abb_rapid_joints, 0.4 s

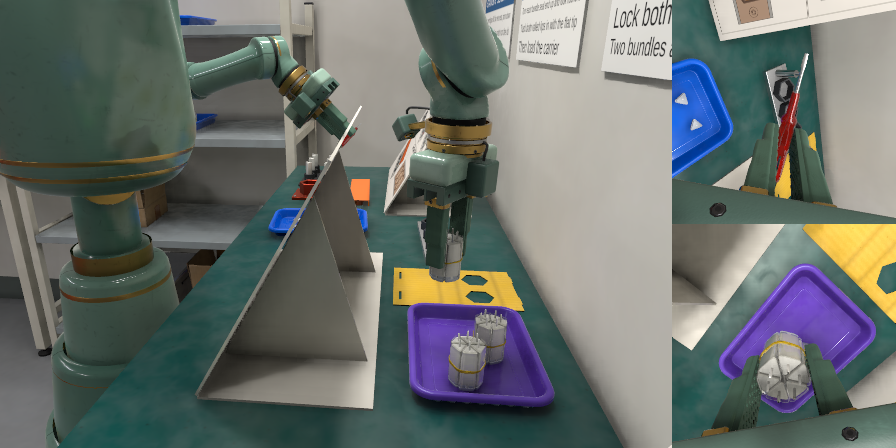R joints 72 88 -110 107 -119 60 -95, 280 -482 132, -1 2 -100, 98 21 0, 36. L joints 33 17 -59 105 40 -70 -70, 450 -46 195, 51 -52 -69, 21 -70 68, 12. Torso joints 466. Base. Camera -136 -860 360, 53 78 -33, 82 -57 -1
T_ROB_R: MoveAbsJ [71.6,88.0,-109.7,107.0,-119.3,60.3,-95.3], vmax, fine, tool0;
T_ROB_R: g_MoveTo 36.3;
T_ROB_L: MoveAbsJ [32.9,17.2,-59.4,104.6,39.9,-70.5,-70.0], vmax, fine, tool0;
T_ROB_L: g_MoveTo 11.7;
Set_torso [465.7];
Set_base [0.0,0.0,0.0];

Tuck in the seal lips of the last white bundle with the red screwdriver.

T_ROB_R: MoveAbsJ [69.9,77.5,-122.2,96.0,-117.5,43.1,-85.1], vmax, fine, tool0;
T_ROB_R: g_MoveTo 26.5;
T_ROB_L: MoveAbsJ [32.8,17.2,-59.4,104.7,39.9,-70.4,-70.0], vmax, fine, tool0;
T_ROB_L: g_MoveTo 0.0;
Set_base [0.0,-0.3,0.0];
